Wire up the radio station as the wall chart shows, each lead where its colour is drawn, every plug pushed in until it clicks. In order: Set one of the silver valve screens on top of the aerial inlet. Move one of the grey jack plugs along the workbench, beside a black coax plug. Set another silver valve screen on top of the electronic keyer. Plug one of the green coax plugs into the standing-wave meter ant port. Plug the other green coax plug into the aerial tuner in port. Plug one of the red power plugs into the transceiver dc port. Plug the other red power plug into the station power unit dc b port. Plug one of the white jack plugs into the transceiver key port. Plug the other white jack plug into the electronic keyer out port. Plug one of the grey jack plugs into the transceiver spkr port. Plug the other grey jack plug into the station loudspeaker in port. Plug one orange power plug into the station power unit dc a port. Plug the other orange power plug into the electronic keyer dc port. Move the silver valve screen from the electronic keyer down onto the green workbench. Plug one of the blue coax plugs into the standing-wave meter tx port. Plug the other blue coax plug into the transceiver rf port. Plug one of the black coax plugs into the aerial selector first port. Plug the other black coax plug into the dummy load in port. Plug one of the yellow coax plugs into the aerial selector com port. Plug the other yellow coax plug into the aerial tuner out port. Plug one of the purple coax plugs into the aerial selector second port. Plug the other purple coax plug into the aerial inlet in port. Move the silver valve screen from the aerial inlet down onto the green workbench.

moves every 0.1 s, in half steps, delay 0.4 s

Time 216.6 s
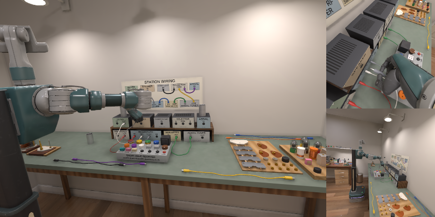C513 R443591537478587545593532484000t519536606i519555608m506545562r490544556l478542550e470533448

Rt501511494i502489494m500501499
Rl500501500
Ri502489493m500499501r500499500l500500501
hold
hold
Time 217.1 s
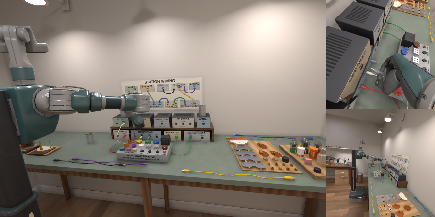C513 R444601541480586547591534477000t519536606i519556608m506546562r490544555l478542550e467538452

hold
hold
hold
R498498499498502499500
R501498509489508502500
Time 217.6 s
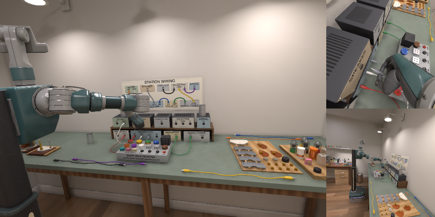C513 R444601541480586547591534477000t519535606i519556608m506545562r490543555l477543550e467538452

R502498520480514503500
R501498526479514505500
R500498523483510505500
R503496516
R501498509
R501498504500502500500
R498498506
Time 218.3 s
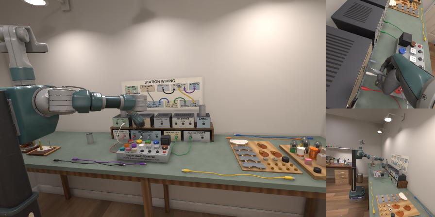C513 R445602544481590539588533466000t519535606i519556608m506545562r490543555l477543550e463538459

R498498506
R498498506
Rt500513493i503488492m500500501l501499500
Rt500515491i503485490r500500501
Rt501518489i504483488
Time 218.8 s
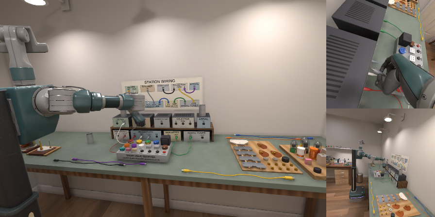C513 R446601547481592535587533462000t519535606i519556608m506545562r490543555l477543550e460538462

Rt502520487i505481485
Rt502522485i505479483
R496498501501498498500t503524483i506477481
R494498492503492499500
R492498480504484499500
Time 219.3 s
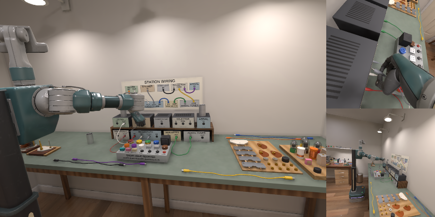C513 R446601548481592535587533462000t519536606i519556608m506545563r490543556l478542550e459538463

R494500475506476500500t502522485i505478483r500500499
R495500477509470499500t501519488i504482486m500501499r500501499l500501500e530492462
R497500484509472499500t500514491i503485489m500501498r500501498l500501499
R495498490506478500500t500510494i502489493
R496500494502488501500
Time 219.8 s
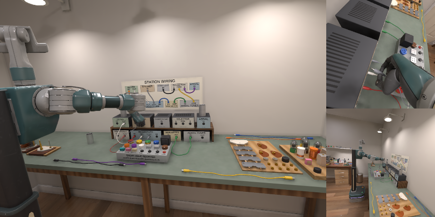C513 R445601546479591536589533469000t519536606i519556608m506545563r490543556l478542550e461538461

Rt501511494m500499501r500500501l501500501
hold
hold
hold
hold
